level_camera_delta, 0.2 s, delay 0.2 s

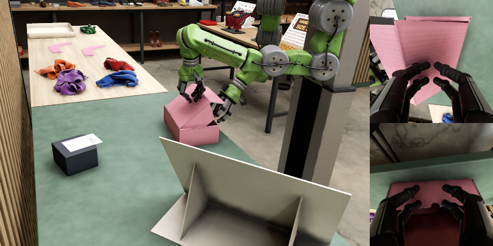R 146 574 1279, -60 76 -25, 33 -5 -94, 44, tips 19 -30 147, 18 30 146, -18 30 146, -18 -30 147. L 45 471 1219, 7 97 23, -95 14 -29, 6, tips 18 12 147, 18 -10 146, -18 -12 146, -18 12 147. Base. Camera 637, 2 43 90, 100 -4 0

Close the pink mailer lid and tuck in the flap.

R499500500500500500499t500500500i500500500m500500500r500500500 L502511500500500500505t500500500i500495502m500500500r500500500 B500500500
